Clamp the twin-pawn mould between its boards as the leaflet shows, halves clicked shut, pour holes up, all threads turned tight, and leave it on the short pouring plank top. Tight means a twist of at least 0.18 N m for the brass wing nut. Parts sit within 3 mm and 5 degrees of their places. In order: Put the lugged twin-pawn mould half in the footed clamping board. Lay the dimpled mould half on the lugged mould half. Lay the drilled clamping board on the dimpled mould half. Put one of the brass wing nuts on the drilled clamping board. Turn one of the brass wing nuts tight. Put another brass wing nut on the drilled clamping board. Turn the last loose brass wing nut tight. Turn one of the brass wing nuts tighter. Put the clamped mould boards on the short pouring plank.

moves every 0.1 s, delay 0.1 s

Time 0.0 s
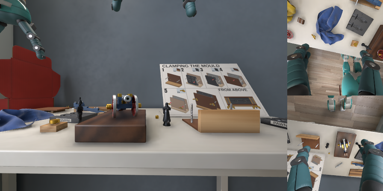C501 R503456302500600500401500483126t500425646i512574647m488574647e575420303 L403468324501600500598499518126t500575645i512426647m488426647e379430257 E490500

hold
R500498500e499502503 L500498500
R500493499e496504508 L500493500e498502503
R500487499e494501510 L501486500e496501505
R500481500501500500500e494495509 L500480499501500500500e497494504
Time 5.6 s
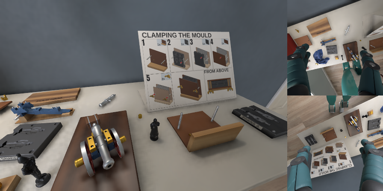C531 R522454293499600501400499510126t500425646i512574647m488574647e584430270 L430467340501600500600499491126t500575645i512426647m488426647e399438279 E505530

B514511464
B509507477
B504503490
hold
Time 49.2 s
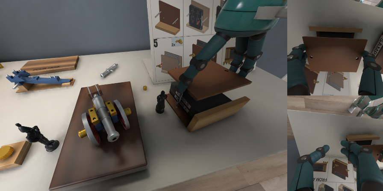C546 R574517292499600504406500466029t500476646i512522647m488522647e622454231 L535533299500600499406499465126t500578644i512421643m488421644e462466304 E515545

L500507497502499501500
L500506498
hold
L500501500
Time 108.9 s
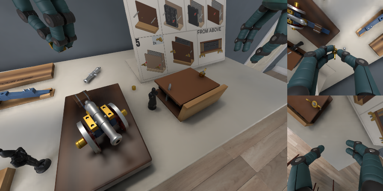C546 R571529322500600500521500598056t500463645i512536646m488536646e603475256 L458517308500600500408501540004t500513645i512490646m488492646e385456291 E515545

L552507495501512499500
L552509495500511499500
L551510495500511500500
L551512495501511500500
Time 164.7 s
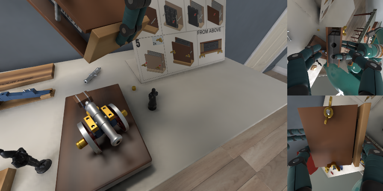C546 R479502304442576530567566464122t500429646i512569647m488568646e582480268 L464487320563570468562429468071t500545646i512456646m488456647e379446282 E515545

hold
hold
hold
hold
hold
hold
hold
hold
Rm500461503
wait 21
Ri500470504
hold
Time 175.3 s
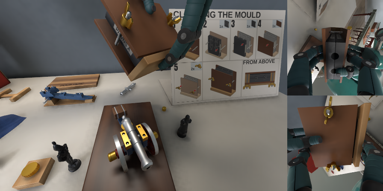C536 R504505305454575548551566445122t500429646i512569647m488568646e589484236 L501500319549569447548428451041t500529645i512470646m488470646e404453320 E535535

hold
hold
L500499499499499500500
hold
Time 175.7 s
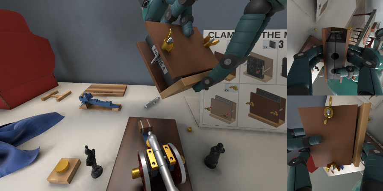C531 R517506302463575555541566437122t500429646i512569647m488568646e588485220 L516502316539569439539428443041t500529645i512470646m488470646e421455334 E545530

L500499500500500500500
hold
hold
hold
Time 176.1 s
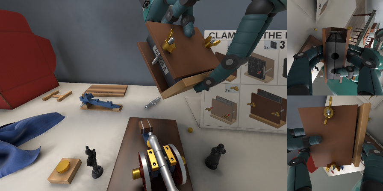C531 R517506302463575555540566437123t500429646i512569647m488568646e588485219 L516502316539569439540427444041t500529645i512470646m488470646e421455334 E545530

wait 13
Rt500532504i500479504m500468504
R500498499t500511503i500493502m500489503
Rt500499500i500501500m500501500
R501496498t500498500i500502500m500502500
R504491494t500497500i500503500m500503500
R507486489t500496500i500503500m500503501
R510480484t500489495i500512494m500512495
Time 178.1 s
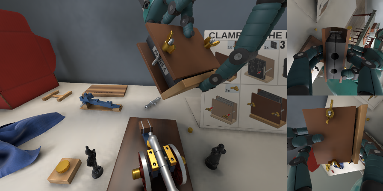C531 R519503300463574556540567437126t500426646i512573646m488573646e589485218 L516502316539569439540428444041t500528645i512470646m488470646e421455334 E545530

R512476481t500490494m500512494 L499497500
R510478483i500508495m500508495 L494492507500501500500
R507485488 L488487515502502500500
R504493494 L477490525506505501500
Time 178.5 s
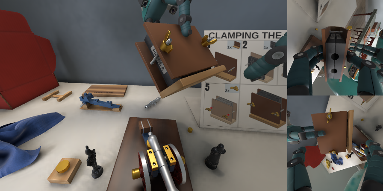C531 R523494293463574556540567437126t500416640i512583641m488584641e594479214 L514501318539570440539428443041t500528645i512470646m488470646e421454334 E545530

L468497532511509503500
R500500500 L463503535513511504500
L462506534514512504500e490492495
L460507534515512504500
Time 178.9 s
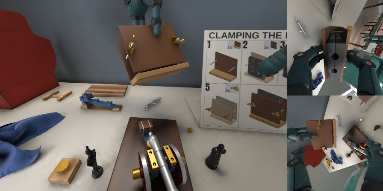C531 R524493292463575556540567437126t500415640i512584641m488584641e595478212 L500501332528581448534441427041t500528645i512470646m488470646e417452332 E545530

L461506534515511504500
L461506534515511504500
L461507534515512504500
L461508534515512504500
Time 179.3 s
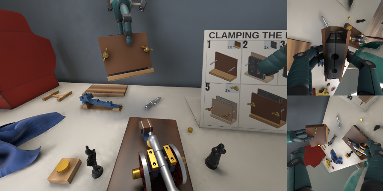C531 R524493292463575556540567437126t500415640i512584641m488584641e595478212 L483505347516592465522462410041t500528645i512470646m488470646e411450330 E545530

L461510533515511505500
L462514532514511504500
L465520530514510504500
L469524526513509504500
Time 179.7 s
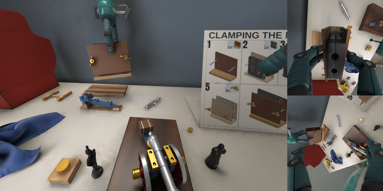C531 R524493292463575556540567437126t500415640i512584641m488584641e595478212 L466511362506599484508484402041t500529645i512470646m488470646e405449326 E545530

L473524522510508503500
L480520517508506502500
L486515512506504502500
L493507505503502501500
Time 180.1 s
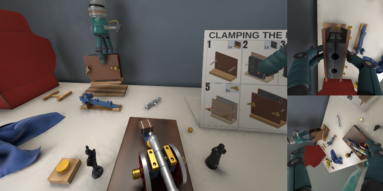C531 R524493292463575556540567437126t500415640i512584641m488584641e595478212 L455522372501600499498499400041t500529645i512470646m488470646e400450324 E545530

hold
hold
hold
hold
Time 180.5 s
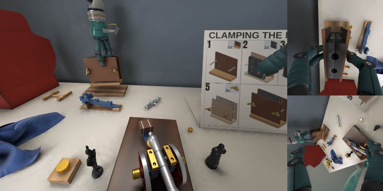C531 R524493292463575556540567437126t500415640i512584641m488584641e595478212 L454523372500600500497500400041t500529645i512470646m488470646e399451324 E545530

hold
hold
hold
hold
hold
hold
hold
hold
hold
hold
hold
hold
hold
hold
Lt500469488
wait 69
Lm500527490
hold
hold
Lt500469488
hold
hold
hold
hold
hold
hold
hold
hold
hold
hold
hold
hold
hold
hold
hold
hold
hold
hold
hold
hold
hold
hold
hold
L499504499500500503500
L499511499500499505500
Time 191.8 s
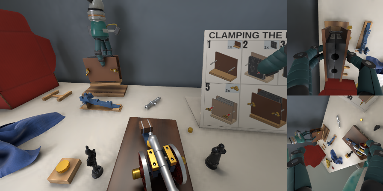C531 R524493292463575556540567437126t500415640i512584641m488584641e595478212 L454524372500600500497500400041t500529645i512470646m488470646e400451324 E545530

L499513499500499505500
L500509499
L500504499
hold
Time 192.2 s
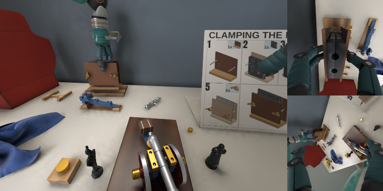C531 R524493292463575556540567437126t500415640i512584641m488584641e595478212 L453529372495600500498500400041t500529645i512470646m488470646e402453326 E545530

hold
hold
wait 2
L500499500
L500501500501500500500
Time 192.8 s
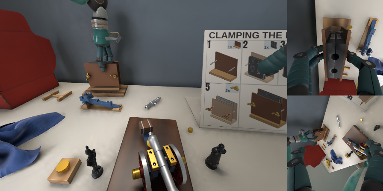C531 R524493292463575556540567437126t500415640i512584641m488584641e595478212 L453530372495600500498500400041t500529645i512470646m488470646e402453326 E545530

L500503499e501497500
L500503499
L501502500
L500503499
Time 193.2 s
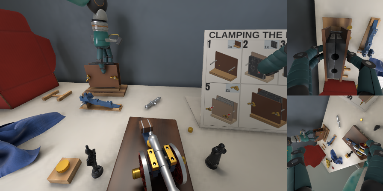C531 R524493292463575555540567437126t500415640i512584641m488584641e595478213 L453531372495600501498501400041t500529645i512470646m488470646e402452326 E545530

L500505499
L500508499
L500500500500500500500
hold
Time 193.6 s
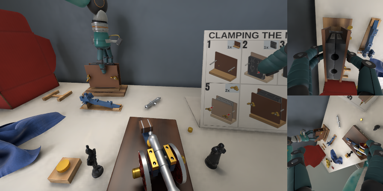C531 R524493292463575556540567437126t500415640i512584641m488584641e595478213 L453532373495600501498501400041t500529645i512470646m488470646e402452326 E545530

hold
Li500526492
hold
L500501500500500501500
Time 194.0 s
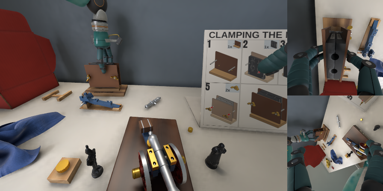C531 R524493292463575556540567437126t500415640i512584641m488584641e595478213 L453531373495600501498501400041t500529645i512470646m488470646e402452326 E545530

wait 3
L500500499t500473491i500523494m500523493
L500499499t500489497i500510498m500510498
Lt500501500i500499500m500499500
Lt500502500i500498500m500498500
L500499499t500503500i500497500m500497500
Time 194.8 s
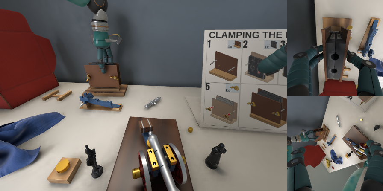C531 R524493292463575556540567437126t500415640i512584641m488584641e595478213 L453531372495600501498500400043t500530645i512469646m488469647e402452326 E545530

Lt500504500i500497500m500497500
Lt500511500i500490500m500490500
L500498500t500516500i500484500m500485500
L500492500t500513500i500488500m500488500
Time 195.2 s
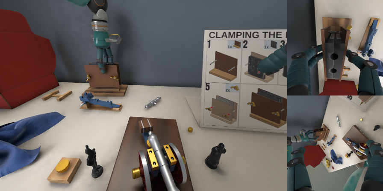C531 R524493292463575556540567437126t500415640i512584641m488584641e595478213 L453531372495600501498501400053t500535645i512465646m488465647e402452326 E545530

L501485500
L501478500
L500472501
L500467501
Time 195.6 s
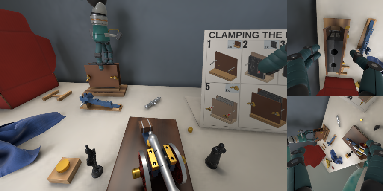C531 R524493292463575556540567437126t500415640i512584641m488584641e595478213 L454525372495600501498501400077t500547646i512453646m488453647e401451325 E545530

L500467500
L501469500
L501473501
L500479501
